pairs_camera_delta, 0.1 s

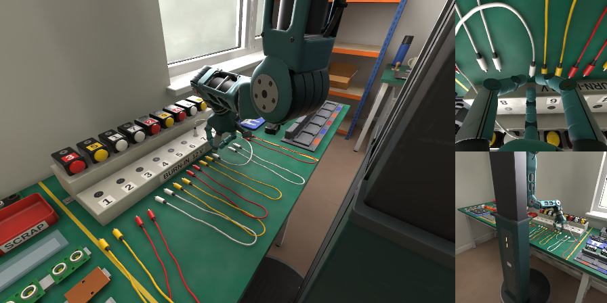R -38 -20 706, -22 68 70, -92 9 -38, 19, tips 0 -18 152, 16 9 153, -15 9 152. Base. Camera 442, 2 -82 -58

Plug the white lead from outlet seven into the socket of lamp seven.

position x=+4 y=+11 z=+1 rotation rx=+5.4 ry=-1.8 rz=+6.6 grip=+1 thumb thumb_x=+0 thumb_y=+0 thumb_z=+1 index index_x=+0 index_y=+0 index_z=+0 middle middle_x=+0 middle_y=+0 middle_z=-1 | base forward=+0 left=+0 turn_left=+0.0
